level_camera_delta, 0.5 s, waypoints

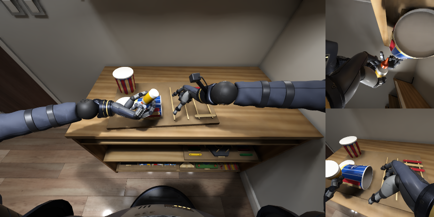R 55 399 370, -63 78 -3, 1 5 100, 70, tips 15 -12 123, 16 102 125, 6 43 76, -10 40 66, -21 39 60. L -55 338 334, 77 -31 56, -62 -56 54, 29, tips 15 -23 125, 24 -67 125, 6 -69 126, -10 -43 55, -22 -42 50. Base. Head 1 50. Camera 521, 0 77 64, 100 0 0

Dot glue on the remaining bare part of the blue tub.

R518490510501499489479t500517500i500488500m500501498r500500500l500500500 L500514511500501501485t500490498i499505499m500505499r500500500l500500500 E499500
